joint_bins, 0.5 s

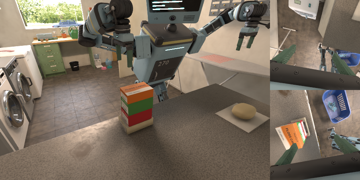R joints 33 108 21 108 118 -111 116, 336 -467 1187, 0 -1 -100, -100 0 0, 110. L joints 3 127 41 106 -54 92 -143, 421 344 1169, 0 0 -100, 0 -100 0, 110. Torso joints 423. Camera 915 -711 1376, -78 40 -48, 47 88 -2

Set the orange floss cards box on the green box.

done
